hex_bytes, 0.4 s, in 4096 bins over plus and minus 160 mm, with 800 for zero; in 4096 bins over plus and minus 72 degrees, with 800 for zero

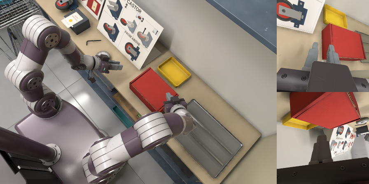R 192 902 372, -15 60 78, -98 1 -20, 0. L -59 914 545, 79 55 26, 50 -35 -79, 24. Base. Camera 1073, 5 92 40, 100 -5 0

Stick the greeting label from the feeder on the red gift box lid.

80080D80D8017FF809FFB8C730F58883D8A3615BE2800800800
